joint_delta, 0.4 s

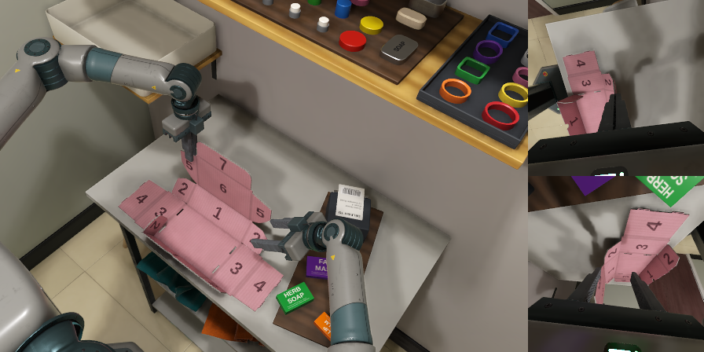R joints 64 54 -66 95 -64 68 -58, 604 -196 124, -4 74 -68, -100 -1 5, 70. L joints 95 26 -92 92 -85 90 -25, 638 103 177, -1 0 -100, 100 -1 -1, 2. Torso joints 680. Base. Camera 88 -530 1142, 51 35 -78, 62 -78 6

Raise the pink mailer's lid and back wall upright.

R486433473445476464486500 L501501500504497499503499 B500500500
